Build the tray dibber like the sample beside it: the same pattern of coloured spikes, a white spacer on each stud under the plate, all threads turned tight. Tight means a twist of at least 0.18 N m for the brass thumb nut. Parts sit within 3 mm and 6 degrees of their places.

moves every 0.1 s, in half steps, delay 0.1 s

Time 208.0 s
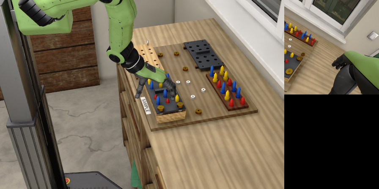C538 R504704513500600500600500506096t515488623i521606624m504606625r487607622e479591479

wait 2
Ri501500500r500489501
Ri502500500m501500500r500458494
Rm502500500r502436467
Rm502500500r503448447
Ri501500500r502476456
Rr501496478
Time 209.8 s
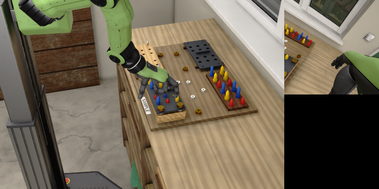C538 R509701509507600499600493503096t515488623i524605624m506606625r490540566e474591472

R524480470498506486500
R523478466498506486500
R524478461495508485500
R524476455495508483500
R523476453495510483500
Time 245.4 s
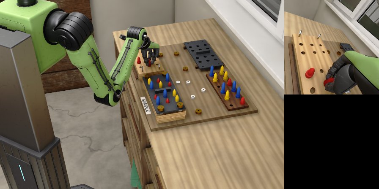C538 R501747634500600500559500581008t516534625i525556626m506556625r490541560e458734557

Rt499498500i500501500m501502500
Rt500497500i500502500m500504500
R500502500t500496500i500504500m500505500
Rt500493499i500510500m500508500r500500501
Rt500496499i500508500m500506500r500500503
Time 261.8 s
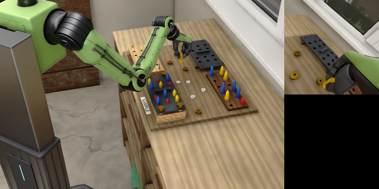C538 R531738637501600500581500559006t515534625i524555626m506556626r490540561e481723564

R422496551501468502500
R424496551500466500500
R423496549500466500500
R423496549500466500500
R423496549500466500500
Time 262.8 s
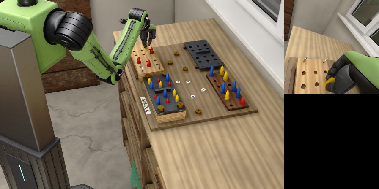C538 R495739661501600500537500593006t515534625i524555626m506556626r490540561e457724580

R492518502
R498504501
R498500501500500500500
hold
R500504500
R499510502
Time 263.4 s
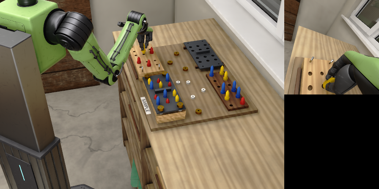C538 R494742661500600500536500593006t515534625i524555626m506556626r490540561e456725580

R499516502t499506499r500501499
R499520502
R500516500
R500508500
hold
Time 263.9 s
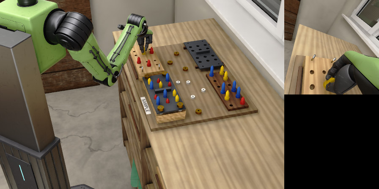C538 R494746661500600500536500593006t514534625i524555626m506557626r490541560e455725579

hold
Rt501503499i500499500m500498499
Rt500501500i500501500m500499500
Rt500498500i500502500m500502500
Rt500497500i500503500m500503500
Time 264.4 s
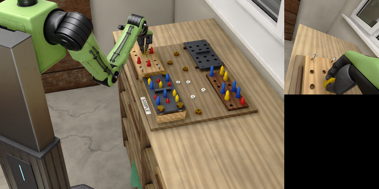C538 R494746661500600500536500593008t514533625i524556626m506557626r490541560e455725579

Rt500496500i500504500m500505500
Rt500493500i500509500m500508500r500500501
Rt501496500m500506500r500499503
Rr500499504
Rt501501500r500499504
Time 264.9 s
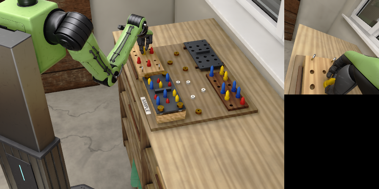C538 R494746661500600500536500593023t514527625i524565626m506565626r490540563e455725579

Rr500500503
hold
Rt501500499
R500488500
R500466500
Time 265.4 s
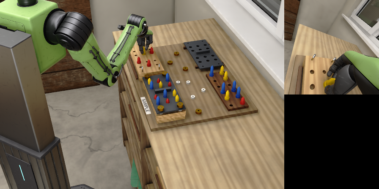C538 R494745661500600500536500593022t515528624i524565626m506565626r490540566e455725579

R514452490500506500500
R534454469500516500500
R554468452500524500500
R564488443500530500500
R569500439500534500500
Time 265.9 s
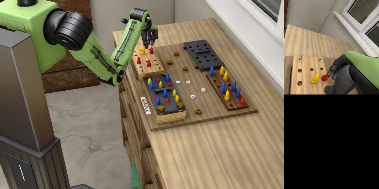C538 R505736651500600500554500584023t515528624i524565626m506565626r490540566e463725576

R569502437500536500500
R567504440498536501500
R567504440498534501500
R565502440499534498500
R565502440500534500500
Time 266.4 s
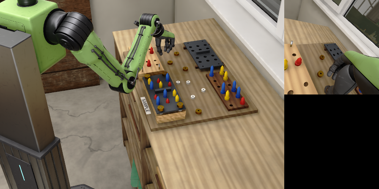C538 R521737636500600500576500565023t515528624i524565626m506565626r490540566e475726563

R564502443500536500500
R564502443500536500500
R562504443500534500500
R561504446499534498500
R561502446500534500500
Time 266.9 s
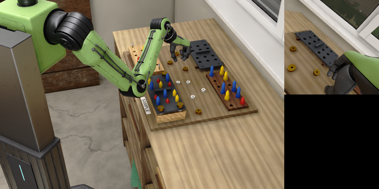C538 R540738620500600501594500534023t515528624i524565626m506565626r490540566e486723553

R559502446500534500500
R559502446500534500500
R558502444500534500500
R559500446500536500500
R557502447500534500500
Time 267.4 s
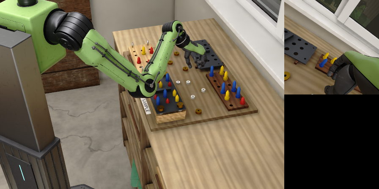C538 R555738606500600501600500502023t515528624i524565626m506565626r490540566e495718546

R557502447500534500500
R558502444500534500500
R558502444500534500500
R560502444500534500500
R563502441500534500500
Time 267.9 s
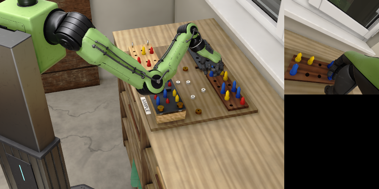C538 R569739593500600500596500473023t515528624i524565626m506565626r490540566e502711542

R568502435499534498500
R573502431499534498500
R576502428500530500500
R574504429500522500500
R571508432499514498500
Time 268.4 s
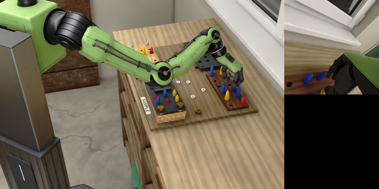C538 R591741574500600500584500446023t515528624i524565626m506565626r490540566e510701542

R555520447499506498500
R530534470500498500500
R511532488
R501516498
R498504501
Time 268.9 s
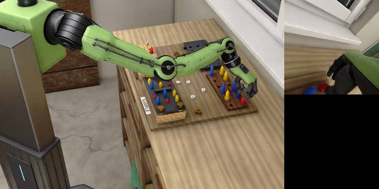C538 R598747568500600500584500446023t515528624i524565626m506565626r490540566e512698543

hold
hold
R498508499
R498518499
R498526499500498500500
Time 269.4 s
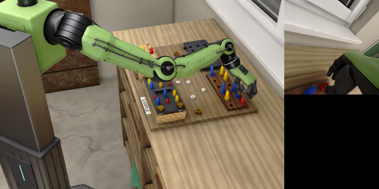C538 R597749568500600500584500446023t515528624i524565626m506565626r490540566e512699543

R498530499500494500500
R498528501500494500500
R500522500500496500500
R500512500
hold
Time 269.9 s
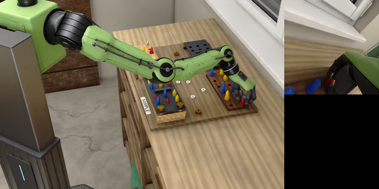C538 R597755567500600500586500449023t515528624i524565626m506565626r490540566e511700543

hold
hold
Rt500504500i500493499m500494499
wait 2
Rt500504500i499495500m500496500
Rm500496500
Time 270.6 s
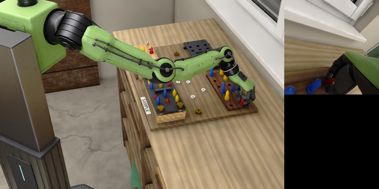C538 R597755567500600500586500449012t515532624i524558625m506559625r490540566e511700543

Rt500503500i500496500m500496500
Rt500499500i500501500m500496500
Rt500503499i500499499m500499499
Rt500505498i499498499r500500498
Rt500506498r500500497
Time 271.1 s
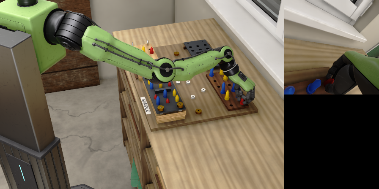C538 R597755567500600500586500449009t515532624i524557625m506557625r490540566e511700543

R501490502t500505499
R501472502499506498500t501503500m500498500r500500497
R498446501499510498500i500497499m500497499r500501498
R498424501500512500500
R487416512500510500500
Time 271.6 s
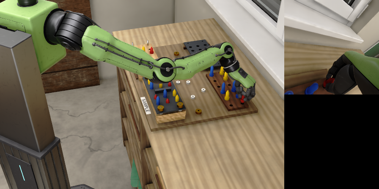C538 R597747567500600500583500445008t515534624i524557625m506556625r490541561e512698542

R466426533500502500500
R444450555500492500500
R429478568501484502500t501504499m499500500r500500499
R424496572499476502500
R426502571501468502500
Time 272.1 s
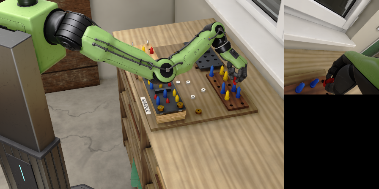C538 R582733582501600500588500452007t515534624i524556625m506556624r490541560e509703542

R431502567500466500500
R436500566501466502500
R440500563501466502500
R443500559500464500500
R444500557500464500500
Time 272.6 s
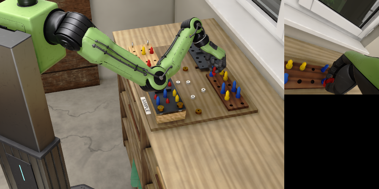C538 R567733596500600500598500479007t515534624i524556625m506556624r490541560e502711544

R444500557501466502500
R446502556501466502500
R446500556500466500500
R444500557500464500500
R444500557500466500500
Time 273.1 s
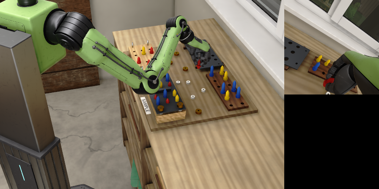C538 R551733612500600500599500515007t515534624i524556625m506556624r490541560e494717550

R444500555501466502500
R442500558500466500500
R442500558500466500500
R440500558500466500500
R439500559500466500500
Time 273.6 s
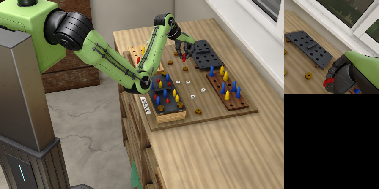C538 R535733627500600500589500545007t515534624i524556625m506556624r490541560e485722559

R439500561500466500500
R439500561500466500500
R437500561500466500500
R436500564500466500500
R434500564500466500500
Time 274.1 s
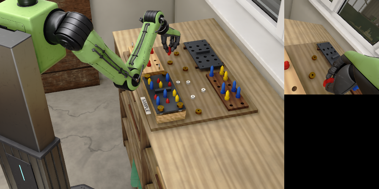C538 R519733643500600500570500572007t515534624i524556625m506556624r490541560e474723570

R432500565500466500500
R430500565500464500500
R429498568500466500500
R427500569501466502500
R431510567500468500500
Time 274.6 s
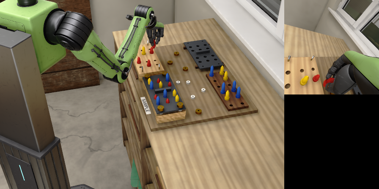C538 R503733659500600500546500589007t515534624i524556625m506556624r490541560e463721583

R439530559502472499500
R456542541502482499500
R477550520
R493538504
R498518501
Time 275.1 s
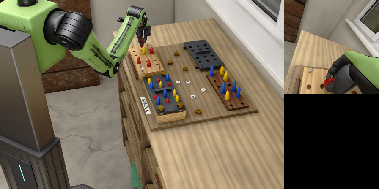C538 R492742670500600500530500595007t515534624i524556625m506556624r490541560e456721586

R500504500
R498500501500500500500
hold
hold
R504506501500502500500
R507514502
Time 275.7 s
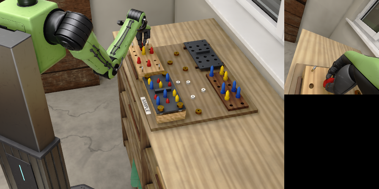C538 R492744670500600500530500595007t515534624i524556625m506556624r490541560e456721586

R504520501500502500500
R502520499
R500512500
R500504500
Rt502504499i499496499m501500500
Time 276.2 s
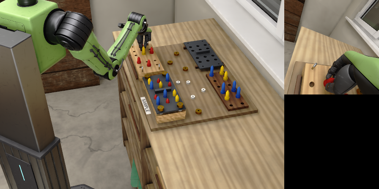C538 R492747670500600500531500595007t515534624i524556625m505556624r490541560e456721585

hold
Rt501503499i499497499
Rt500501500i500499500m499500501
Rt499499500i500501500m499501500
Rt500498500i500503500m499503500
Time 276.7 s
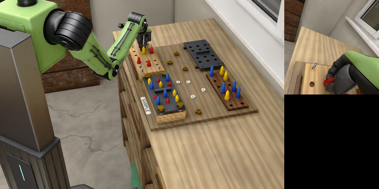C538 R492747670500600500531499595008t516533624i524556625m506555624r490541560e456721585

Rt500497500i500504500m500505500
Rt500496500i500505500m500506501
Rt500496500i500507500m500508501r500499503
Rt500498500i500505500m501505501r500499504
Rm501504501r500499504
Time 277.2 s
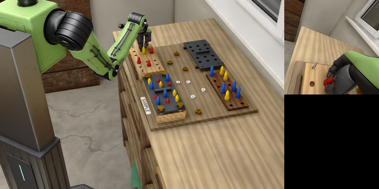C538 R492748670500600500531500595021t515528624i524564625m506564625r490541563e456721585

Rr500500503
R500496500
R500474500
R503452497r500500501
R521442479500508500500
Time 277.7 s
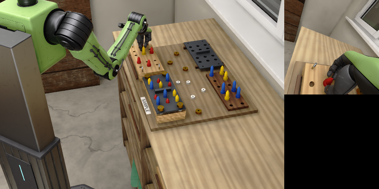C538 R493742670500600501531499595022t515528624i524565625m506565625r490540566e456720586

R543448455498518501500
R560470437500528500500
R570492428500534500500
R571504426498536501500
R570502428500536500500
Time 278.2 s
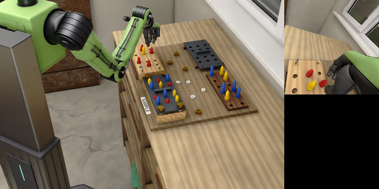C538 R508736654500600500554500584022t515528624i524565625m506565625r490540566e466723577

R568504429500536500500
R568504429500536500500
R567504431500536500500
R565502434498536501500
R564502434498536501500
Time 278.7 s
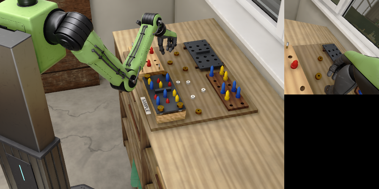C538 R524737638500600501577500564022t515528624i524565625m506565625r490540566e478725563

R562502435499536498500
R560502436499536498500
R560502437500536500500
R559502440500536500500
R557502441500536500500
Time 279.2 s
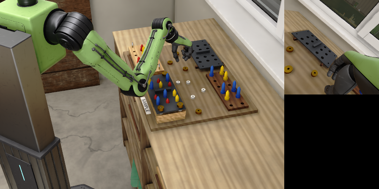C538 R542737619500600501595500531022t515528624i524565625m506565625r490540566e488722552

R555502441500536500500
R553502442500534500500
R553502442498536501500
R554500444498536501500
R554500444499536498500
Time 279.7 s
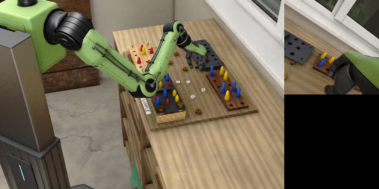C538 R555738606500600500600500501022t515528624i524565625m506565625r490540566e496717545

R552502444499536498500
R551502442500536500500
R554500444500536500500
R554500444499536498500
R555502441499534498500
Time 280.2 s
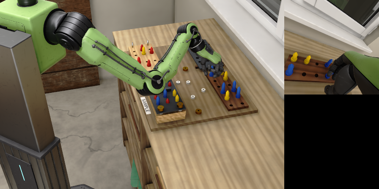C538 R570739590500600500594500465022t515528624i524565625m506565625r490540566e503710541

R556504439499534498500
R556506437500532500500
R540520454500520500500
R523530474
R507524489
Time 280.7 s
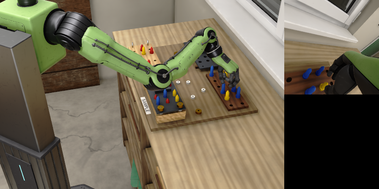C538 R582742577500600500584500445022t515528624i524565625m506565625r490540566e507705540

R501508496500500500500
hold
hold
R495508497500500500500
R494518495
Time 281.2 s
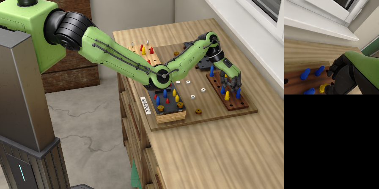C538 R583745576500600500583500445022t515528624i524565625m506565625r490540566e507706540

R495528497500498500500
R498532499500496500500
R500532500500494500500
R500524500
R500512500500498500500
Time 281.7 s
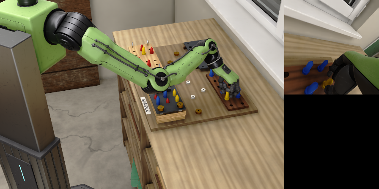C538 R582753576500600500585500448022t515528624i524565625m506565625r490540566e505708539

hold
hold
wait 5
Rt500505500i499495500m500495500
hold
Rt500505500i500495500m500495500
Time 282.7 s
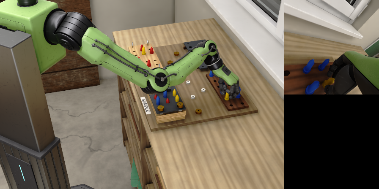C538 R582753576500600500585500448015t515532624i524562625m506562625r490540566e505708539

Rt500505500i500495500m500495500
Ri500495500m500495500
Rt500505500i500495500m500495500
Rt499500500i500499500m500494500
Rt500503499i500498499m500499499
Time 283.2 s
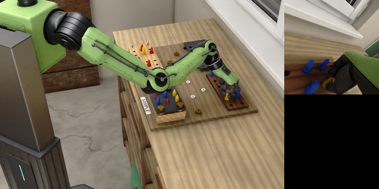C538 R582753576500600500585500448007t515534625i524557626m506556626r490540566e505708539

Rt500507498i499496499m500498499r500500498
Ri499497499m500500499r500500497
R499490502500502500500t501507498i499496499m500497499
R499472502500506500500r500500497
R494452506
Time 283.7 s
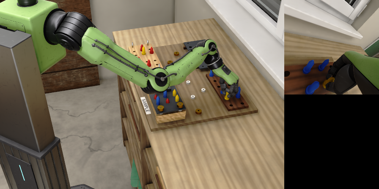C538 R582749576500600500584500446006t515535625i524557626m507556626r490540562e505708539

R480440517
R459446531500492500500
R441468547500480500500
R433490554500470500500
R437496553500466500500
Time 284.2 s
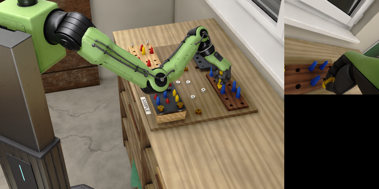C538 R569740586501600500592499460006t515535625i524557626m507556626r490540562e503710538

R443498551501466502500r500501499
R444498551501466502500
R444498549501466502500
R447498546500466500500
R447498546500468500500
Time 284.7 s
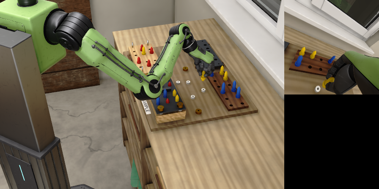C538 R554739599501600500600499491006t515535625i524557626m507556626r490541561e497717539

R448498548501468502500
R448498548501466502500
R446498548500466500500
R445498546500466500500
R445496546500466500500
